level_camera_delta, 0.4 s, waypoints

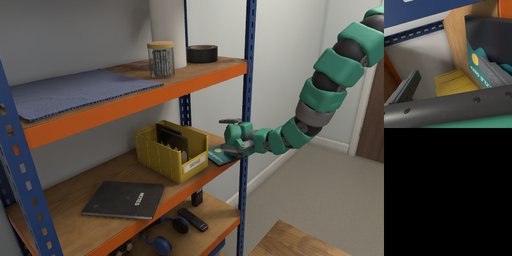R 109 461 931, -65 24 72, 14 97 -20, 109. Camera 537, -2 41 91, 100 4 0

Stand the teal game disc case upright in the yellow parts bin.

R502499497499501499501
